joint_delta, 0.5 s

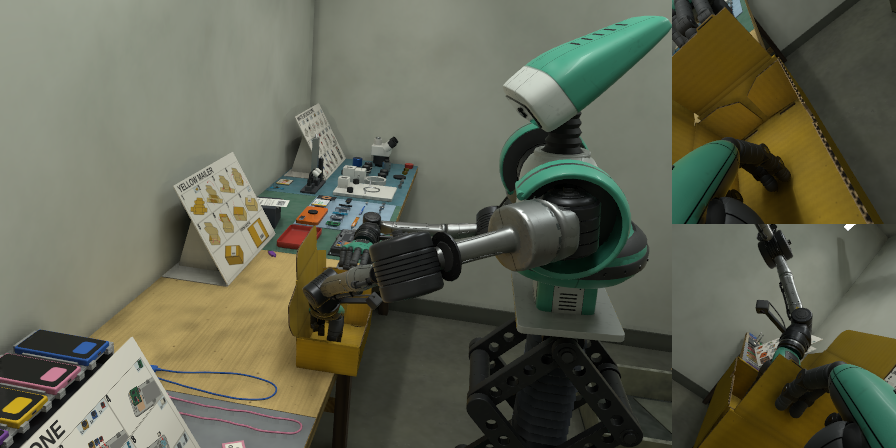R joints 15 38 -16 88 115 -76 -87, 419 -139 887, 3 64 -77, 3 77 64, 63, tips 14 8 125, 24 84 125, 6 87 125, -10 40 66, -22 39 60. L joints 87 39 -115 94 -67 30 131, 436 51 817, 0 -1 -100, -10 100 -1, 72, tips 15 -3 125, 24 -90 125, 6 -90 125, -10 -40 66, -21 -39 60. Torso joints 298. Base. Camera 205 1251 1540, 18 -92 -33, -97 -21 6

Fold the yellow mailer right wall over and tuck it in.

R562466424513437525555500t500500500i500503500m500499500l500500500 L483494503483507500484496t498492501i500500500m499491502r500499499l500500500 T499 B500500500
